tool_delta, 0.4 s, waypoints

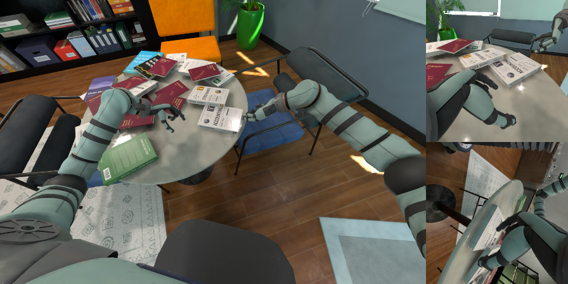R 128 454 411, -38 59 71, -79 18 -58, 41, tips 13 3 104, 13 76 105, 5 37 62. L -161 453 361, 54 74 -41, -46 -14 -88, 41, tips 13 -3 104, 13 -76 105, 5 -36 62. Base. Head 13 46. Camera 1265, -4 85 52, 100 5 0

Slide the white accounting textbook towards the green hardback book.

R501490502502501502500t500501500i500500500m500501500 L515428502494498508499t500500500i501500500m500500501 B500500500
